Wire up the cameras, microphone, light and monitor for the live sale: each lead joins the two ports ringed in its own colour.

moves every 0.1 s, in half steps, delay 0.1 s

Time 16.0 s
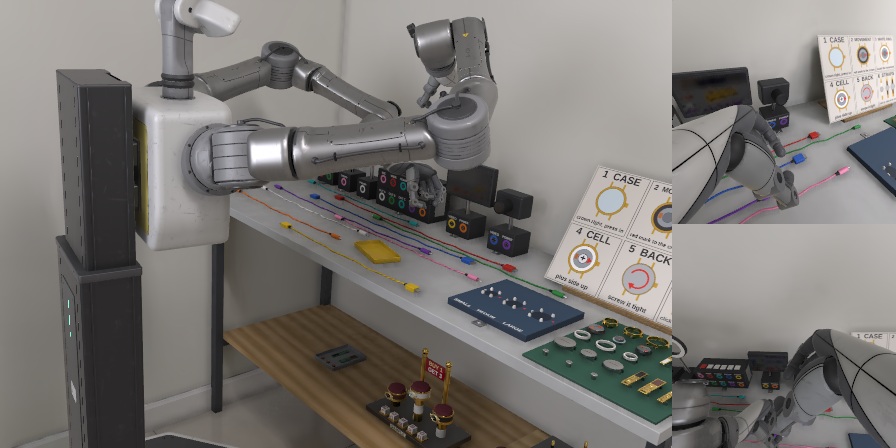C519 R562570677473581552589500545014t516530622i518572623m507547580r489544571e557561558 L566633685529581450414500449010t517468622i518430624m507453580r489457571e464559744

B535556531
B533553529
B530548526
B526542522
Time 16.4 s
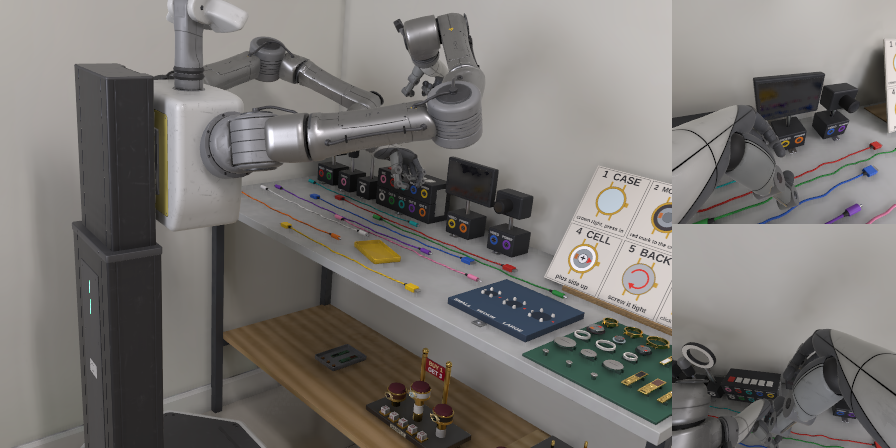C519 R556570716469582549585500553014t516530622i518572623m507547580r489544571e561561596 L559633724534581452418500442010t517468622i518430624m507453580r489457571e452559774

B521533518
B515523513
B508512508
hold
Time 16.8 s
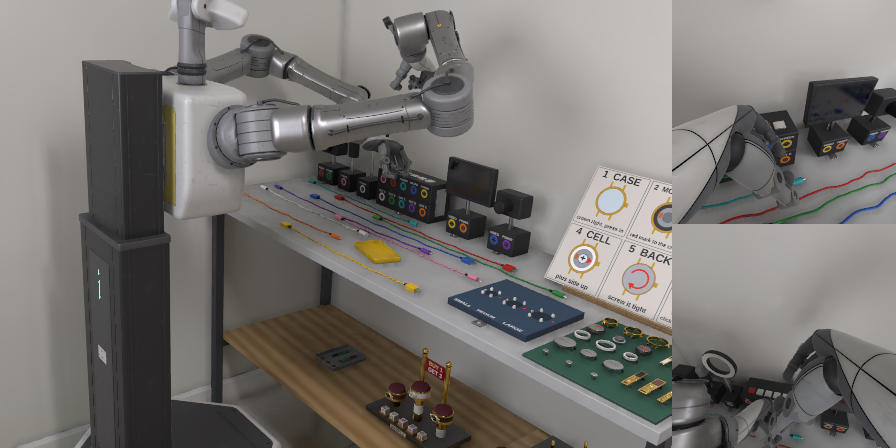C519 R551570735467582548583500556014t516530622i518572623m507547580r489544571e561560615 L555633743536581453421500439010t517468622i518430624m507453580r489457571e446559788

hold
hold
L497500501
hold
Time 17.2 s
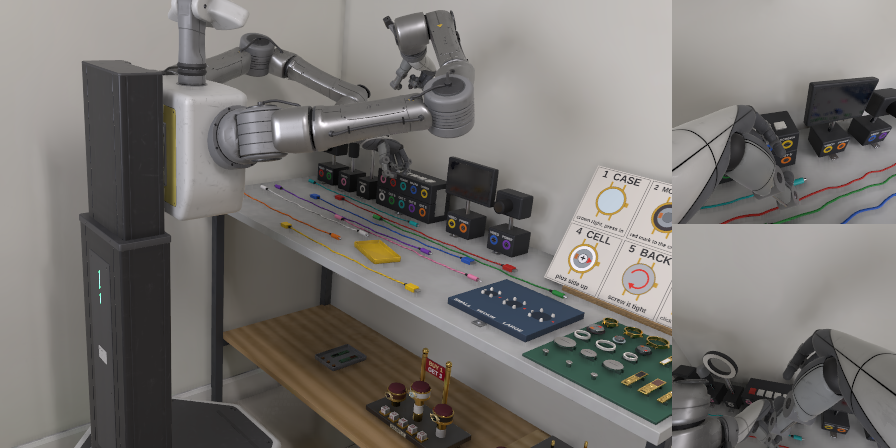C519 R552570733467581548583500556014t516530622i518572623m507547580r489544571e561561615 L555633742535581454421500439010t517468622i518430624m507453580r489457571e446559788

hold
hold
hold
hold
